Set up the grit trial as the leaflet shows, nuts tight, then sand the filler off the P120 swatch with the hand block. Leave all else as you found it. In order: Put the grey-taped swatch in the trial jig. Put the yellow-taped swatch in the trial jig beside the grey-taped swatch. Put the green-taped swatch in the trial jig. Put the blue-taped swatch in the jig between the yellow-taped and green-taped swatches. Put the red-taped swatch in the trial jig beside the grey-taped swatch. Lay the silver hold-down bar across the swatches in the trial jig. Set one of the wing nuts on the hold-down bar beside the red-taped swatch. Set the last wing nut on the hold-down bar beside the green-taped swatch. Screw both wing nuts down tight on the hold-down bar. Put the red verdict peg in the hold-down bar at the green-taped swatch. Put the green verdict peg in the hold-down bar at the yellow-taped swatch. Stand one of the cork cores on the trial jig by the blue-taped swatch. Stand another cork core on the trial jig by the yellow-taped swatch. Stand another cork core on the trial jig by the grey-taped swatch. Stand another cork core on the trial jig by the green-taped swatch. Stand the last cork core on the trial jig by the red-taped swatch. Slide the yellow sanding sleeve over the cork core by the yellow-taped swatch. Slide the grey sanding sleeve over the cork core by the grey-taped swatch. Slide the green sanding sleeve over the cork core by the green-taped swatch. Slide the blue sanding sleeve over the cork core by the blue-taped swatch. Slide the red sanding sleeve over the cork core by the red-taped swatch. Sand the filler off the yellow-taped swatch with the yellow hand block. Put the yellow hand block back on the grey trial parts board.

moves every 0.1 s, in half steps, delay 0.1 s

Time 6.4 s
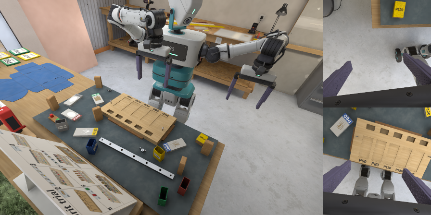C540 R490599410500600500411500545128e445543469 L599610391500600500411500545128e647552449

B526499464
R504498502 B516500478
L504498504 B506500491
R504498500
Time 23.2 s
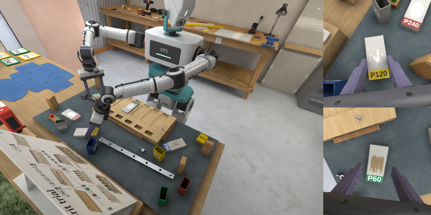C540 R408652450500600500417500445072e394576523 L420659382452588496490500600049e523586404

L545462529500486498500
L565466544502480496500
L580470554503472494500
L592474561503464492500e547410491
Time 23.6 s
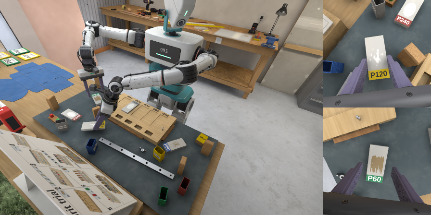C540 R408652450500600500417500445072e394576523 L432651390454588488475500597049e535571397

L595476565503458494500e538408504
L597476564503456494500e528414515
L597476564502454496500
L595476563500452498500
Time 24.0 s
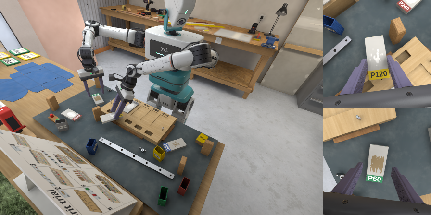C540 R408652450500600500417500445072e394575523 L453646404462589476446500584049e543552400

L597478564498452500500e510440531
L597482564498456500500e504446535
L590502561498462502500e493464529
L580526554498466502500e475484525
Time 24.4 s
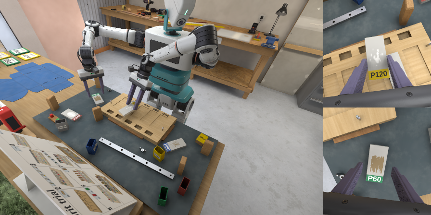C540 R408652450500600500417500445072e394575523 L474643418471588464422500562049e544541406

L556540537498476502500
L526544519498486500500
L509534507
L502514502500498500500
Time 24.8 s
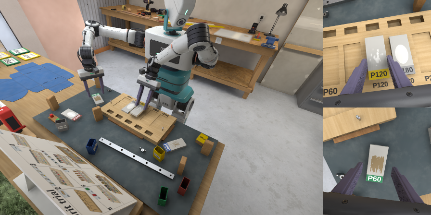C540 R408652450500600500417500445072e394575523 L482651423475588459415500552049e537544408

hold
hold
R502520500 L498502498
R502538502 L498506496502500500500
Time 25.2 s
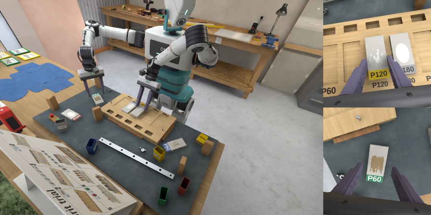C540 R408654450500600500417500445072e394576523 L482652423475587459415500552049e537544408

R502536502 L498508498
R502526500 L500506500
R502520500 L502506500
R500514500500500498460 L502506500
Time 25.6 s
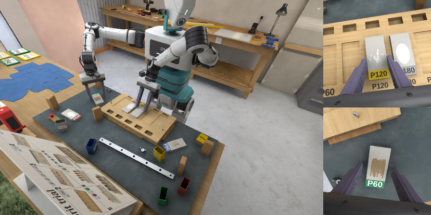C540 R409660450500600500417500445072e393578522 L481653423475588460415499552049e537545408

R498508500500500498460 L500506500
R500504500500500500460 L500504500
R500502500
R500500500500500500460 L500502500
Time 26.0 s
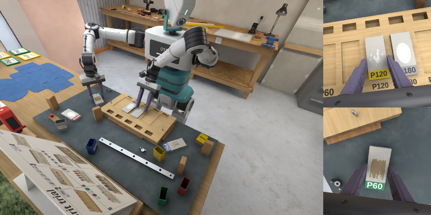C540 R408661450500600500417500445049e393578522 L482654423474588459415499552049e536545408

R500500500500500500490
R500500500500500500490
R500500500500500500490
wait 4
L500502500500500500510
L500502500500500500508
hold
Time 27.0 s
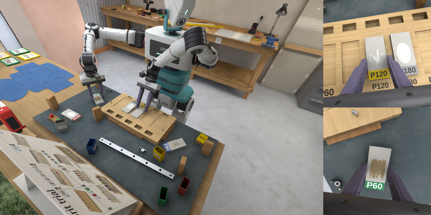C540 R408661450500600500417500445049e393578522 L482654423475587459415500552049e536545408

hold
hold
hold
R500488500 L500486500
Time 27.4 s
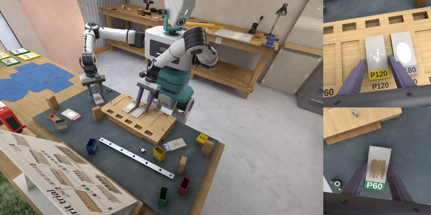C540 R408661450500600500417500445049e393578522 L482654423475588459415500552057e536546408

R500464500 L500464496
R504434496500502500500 L509444479504500498500
R515408492500508500500e504464498 L522434452509500495500e591464480
R541410481500516500500e506460481 L535440424511500491540
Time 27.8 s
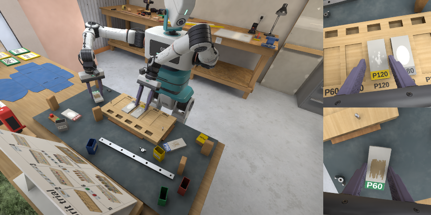C540 R409651450500600500416500446049e394574523 L483645420475589461415499552057e548540405

R572432466500522500500e510464451 L545456405515500490540
R598464455502528500500e515468425 L548474397520500488540
R609490446502532500500e520472414 L551482393520500486540
R611508447500536498500e529480405 L551486393520500486540
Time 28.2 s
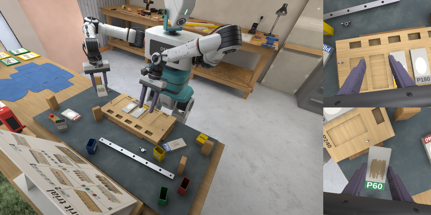C540 R426639442499600500407499462049e397567508 L492637399483595473415499552073e572543398

R611514448498538498500e535486407 L551486393520500486540
R611514448498540498500e543488406 L551486393520502486526
R611512447500542498500e551490405 L551486393520502486500
R611512447500542498500e559494406 L549486395518500488500
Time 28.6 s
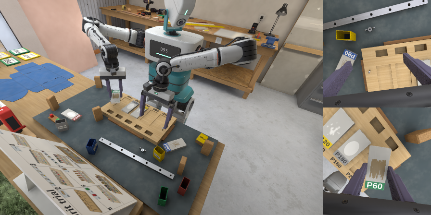C540 R450641430499600500400499490049e407563487 L504633376492599489415499552128e582551394

R611514447498542500500e567496411 L548486399513500489500
R611514448498540500500e574498418 L540486414509500491500
R611514448498540498500e581500423 L530490435505500495500
R611512447498538498500 L517494460502500496500
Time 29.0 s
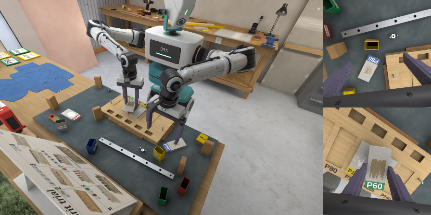C540 R474644419499600501402499521049e424563468 L513631356499600500415499552128e579555392

R611512447498534500500 L506498483
R609516448498530500500 L500500496
R605520450498526500500e598518453
R583524459496520498500e583516465
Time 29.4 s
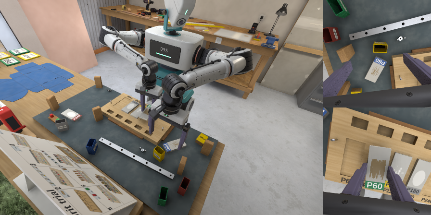C540 R498648408499600501411499545049e446566454 L515630352500600501415500552128e578555391

R554528472496514498500
R526524485
R509512493500502500500
hold
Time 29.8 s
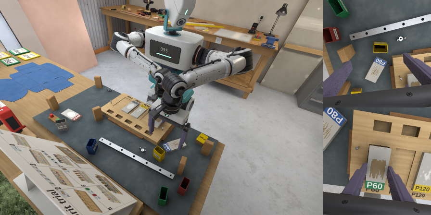C540 R509653403500600500415500552049e454570451 L515630352500600500415500552128e578555391

hold
hold
R498504500498500500500
R498506500
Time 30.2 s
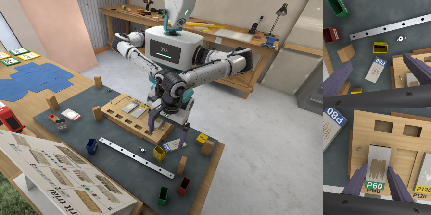C540 R509653402500600500415500552049e454570451 L515630352500600500415500552128e578555391

R500506500
R500506500
R500506500
R500506500
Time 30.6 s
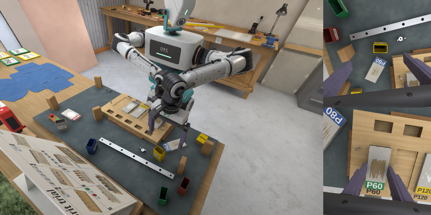C540 R509654403500600499415500552049e454571451 L515630352500600500415500552128e578555391

R500506500
R500504500
hold
hold
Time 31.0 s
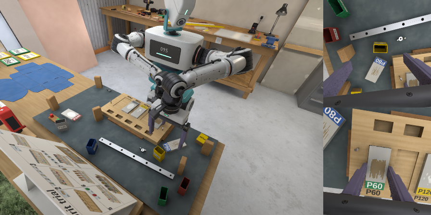C540 R509655403500600500415500552049e454571451 L515630352500600500415500552128e578555391

R500504500498500500510
R500504500498500500508
hold
hold
hold
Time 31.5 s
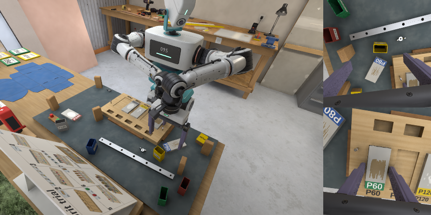C540 R509656403500600499415501552057e453571451 L515630352500600500415500552128e578555391

hold
R498486500
R496464500
R476444501500504500500 L505506507500506500460
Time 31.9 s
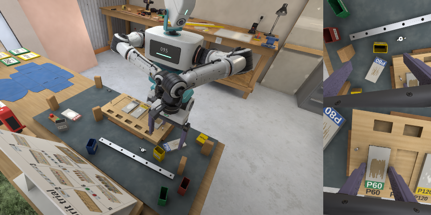C540 R509652403500600499415501552057e453569452 L515630352500600500415500552128e578555391

R441436503500514500500 L516520518500514500460
R411442504500524500515e434462533 L533536532500530500460
R390462507502530500500e425470540 L545552548500550500500
R382480506502534500500e425482542 L550562554500560500460
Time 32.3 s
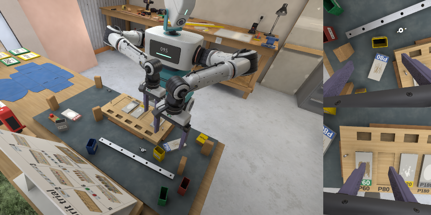C540 R491640404500600498424501565063e439562458 L521637359500600500429500570098e588558392

R378490508502536500500e426490544 L550566552500560500474
R376492508502540500500e430494548 L540562541502548500500
R376494508500544500500e438496547 L523552527502530500500e529538497
R377494506500546500500e444498546 L511532511500514498500e515532496
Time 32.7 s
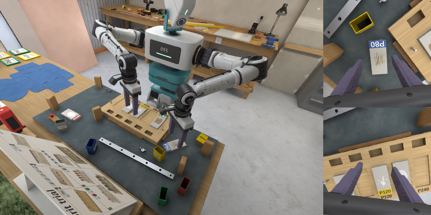C540 R464638405500600499447501585072e424560469 L529650368499600500458500591072e598564392

R377492506502546502500e452500545 L504514502
R376492508502546502500e459502542 L500502500500500500500
R376494508502548500500e463502540 L500500500
R376494508500548500500e468504534
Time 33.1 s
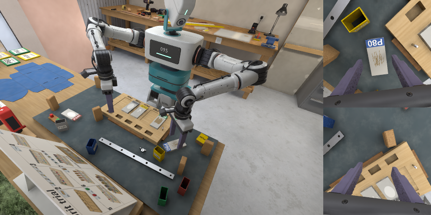C540 R437637407500600500480501598072e414561478 L530652368500600500460500591072e599566392

R376494508500546502500e474506529
R377492506500546502500e481506522
R377492506500544502500
R378500508500540500500
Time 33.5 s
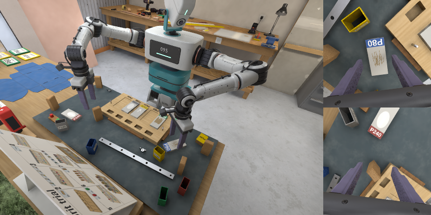C540 R410635408500600499515501599072e409563483 L530652368500600500459500591072e599566392

R378510508500538500500
R393532506500534502500
R417562504502528502500
R445574502502520502500e504542482
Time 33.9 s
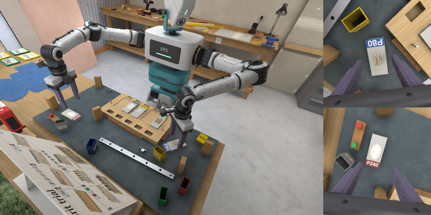C540 R387642410501600500540499592072e408571482 L530652368500600500459500591072e599566392

R476566499500514502500e501528490
R494544497
R500520498
R500504498500500502500
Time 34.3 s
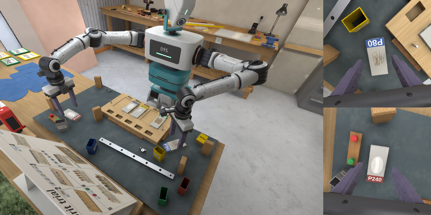C540 R384652410500600500545500589072e409575480 L530652368500600500459500591072e599566392

hold
hold
R502500500 L500518502
L502536502502502500500
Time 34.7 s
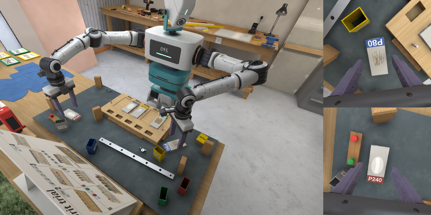C540 R384652410500600500546500589072e409575480 L530654368500600500459500591072e598567392

L502538500
L500528500
L500518500
L500514500498500500460
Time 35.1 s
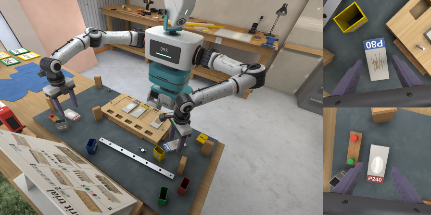C540 R384652410500600500546500589072e408575480 L530660368500600501460499592072e598570391

L500508500498500500460
L500504500500500500460
L500502500500500500460
L500500500500500500490
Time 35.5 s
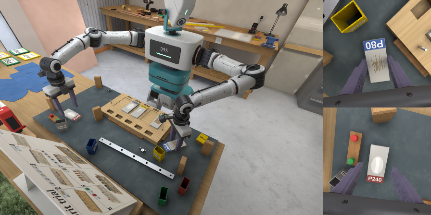C540 R384652410500600500546500589072e408575480 L530661368500600500460500592049e598570391

L500500500500500500490
L500500500500500500490
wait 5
L500476500
L500450502500504500500
L493422507500524500500e503470508
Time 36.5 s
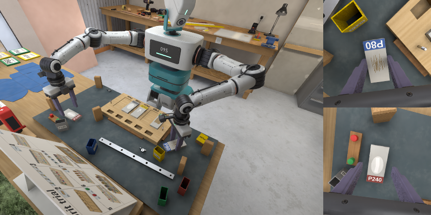C540 R384652410500600500546500589072e408575480 L530658368500600500461500592049e599569391

L486410515500546500500e499462510
L474424531502566500500e489470505
L462450546502578498500e480478500
L458476551500584498500e470486495
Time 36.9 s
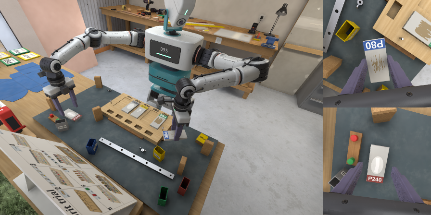C540 R384652410500600500546500589072e408575480 L526641373500600500498500600049e597562392

L456490553500584500500e469494492
L458500551500584500500e469498492
L460506550500584500500e467502492
L460508548502584502500e465504492
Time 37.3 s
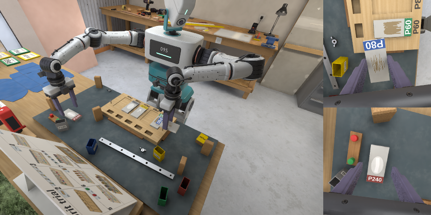C540 R384652410500600500546500589072e408575480 L517639384501600500558500581049e589561391

L460510548502584502500e463504492
L460510550500584500500e457502493
L460510550500584500500e457506493
L458512551500584502500e454508495
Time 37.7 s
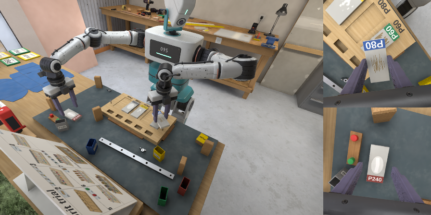C540 R384652410499600500546500589072e408575480 L508642395501600500595499530049e580562389

L456518553502584502500e450508496
L453526555500582500500
L456532553500574500500
L467538538500556502500
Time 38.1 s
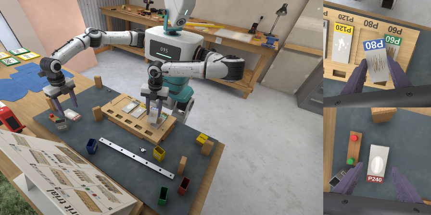C540 R384652410499600500546500589072e408575480 L498646407501600499595499469049e567565388

L481540522502536502500
L493526509502518500500
hold
L500500500
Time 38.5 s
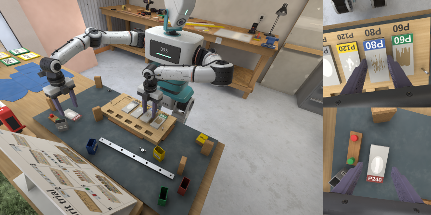C540 R384652410500600500546500589072e408575480 L494653411500600500585500447049e564568388

L502500500
hold
hold
R500520500 L500504500
R500536500 L502508500500500502500
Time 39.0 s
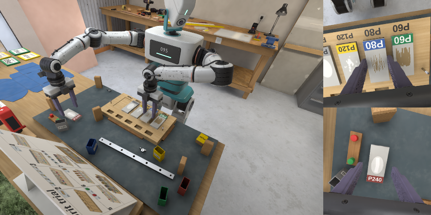C540 R384654410500600500546500589072e408576480 L495653411500600500585500448049e564568388

R500538500 L502508500
R500526500498500500500 L500506500
R500518500 L498504502
R500514500500500500460 L500506500
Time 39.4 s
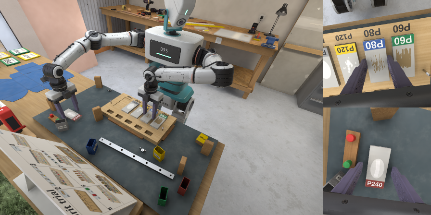C540 R384660410500600500546500589072e408579480 L495655411500600500585500447049e564569388

R500508498500500500460 L500506500
R500504500500500500460 L500506500
hold
R500502500500500500460
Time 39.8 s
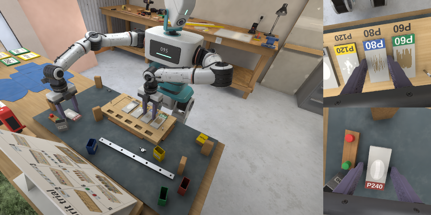C540 R384661410500600500546500589050e408580480 L495655411500600500585500447049e564570388

R500502498500500500460
R500502500500500500490
R500502500500500500490
R500502500500500500490
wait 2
L500504500498500500510
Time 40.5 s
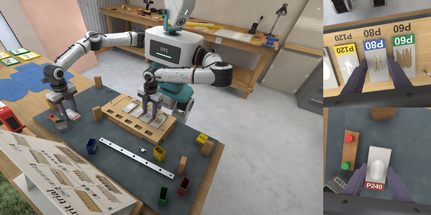C540 R384661410500600500546500589049e408580480 L495655411500600500585500447049e564570388

L500504500498500500508
hold
hold
hold
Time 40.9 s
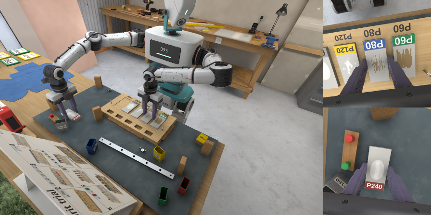C540 R384661410500600500546500589049e408580480 L495656411500600499585500447059e564570388

hold
R508490503500498500500 L498488496500498500500e506488501
R519472508500494500500 L497466488500494500500e508478503
R542454517500484500500 L491456461500478500489e512478503
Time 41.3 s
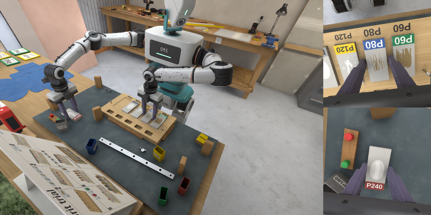C540 R386659411500600500544500590049e407577482 L494652410500600499586500449057e564568388

R575446531500468498500e478448548 L483462423500452500500e508486503
R596446539500452498500e480446554 L480476397500430500500e502496500
R608448545500442498500e484454549 L478490393500418500500e492502501
R611452547502434498500e491464539 L480500399500414500500e482508500
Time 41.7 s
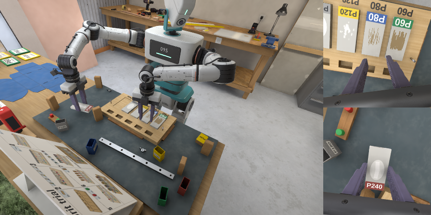C540 R405648418500600499513501599049e403566493 L490647391500600500600500494046e564566388

R611452547502430498500e497470530 L479502403498412500500e476506501
R611452547502426498500e499472522 L479504405498412500500e467508504
R613454547502424498500e505474513 L479504403498412500500e461512506
R611464547502428498500e506478503 L479506401498416500500e451520508
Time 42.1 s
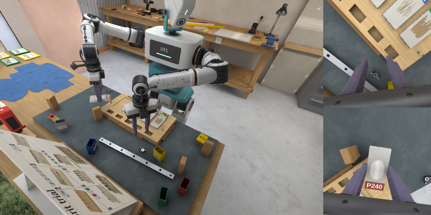C540 R429638429500600499460501591049e402560499 L486647370500600500582499557046e557568389

R608480545502434498500e509484493 L478510399498424500500e440526511
R594510539500440498500e508496485 L478518409498436502500e434532514
R567558526500446498500 L486526434498456500500
R539586515500456498500 L491526461498476500500
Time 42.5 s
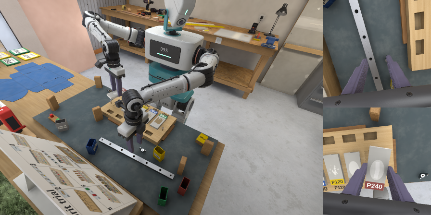C540 R449640437500600499423500564049e404560496 L482650351500600501547499588046e544575392

R515580506500470498500 L494518481
R504554502500484500500
R500524500
R500506500500498500500 L500498500498500500500
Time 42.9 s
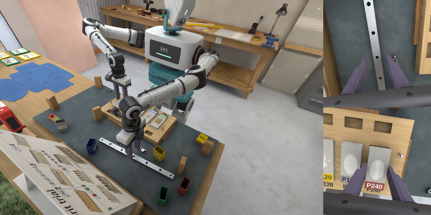C540 R451653438500600500415500552049e403566493 L482652349500600500544500590046e541578393

R500500500
hold
L500508500
R500502498498500502500 L498528500500500502500
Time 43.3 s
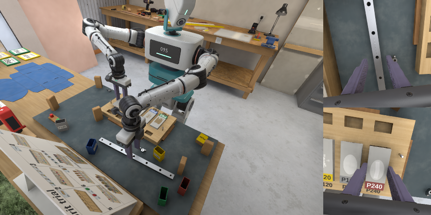C540 R451653438501600500415501552049e403566493 L481653349501600500544500590046e542577393

R500506498 L498542502
R502506500 L500538500
R500506500 L498526500
R500506500 L498518502
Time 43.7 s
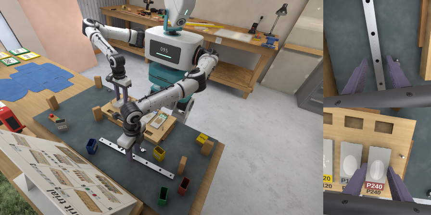C540 R451654437500600499415500552049e403567492 L481660349500600500544500590046e542582393

R500506500 L500512500500500500460
R500506500 L500506500500500500460
L500504500500500500460
hold
